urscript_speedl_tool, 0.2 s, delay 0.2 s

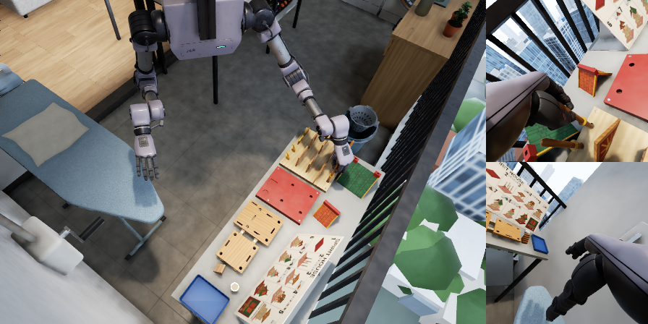R -298 1122 643, 0 91 -41, 32 -39 -86, 96, tips 15 -12 123, 26 105 124, 5 106 125, -16 106 122, -40 102 103. L 506 1248 746, 0 100 0, -42 0 91, 4, tips 18 -40 124, 22 -60 126, 5 -58 125, -11 -40 66, -27 -38 60. Base. Camera 1381, 5 85 52, 100 -6 0

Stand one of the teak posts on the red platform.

speedl(in_tool([0.000, 0.000, 0.000, 0.00, 0.00, 0.00]), a=5) # right
rq_move(0) # right
set_thumb([0.000, 0.000, 0.000]) # right
set_index([0.000, 0.000, 0.000]) # right
set_middle([0.000, 0.000, 0.000]) # right
set_ring([0.000, 0.000, 0.000]) # right
set_little([0.000, 0.000, 0.000]) # right
speedl(in_tool([0.178, -0.073, -0.034, 0.04, 0.02, 0.16]), a=5) # left
rq_move(255) # left
set_thumb([0.000, 0.000, 0.000]) # left
set_index([0.000, 0.000, 0.000]) # left
set_middle([0.000, 0.000, 0.000]) # left
set_ring([0.000, 0.000, 0.000]) # left
set_little([0.000, 0.000, 0.000]) # left
set_base([0.000, 0.000, 0.00])
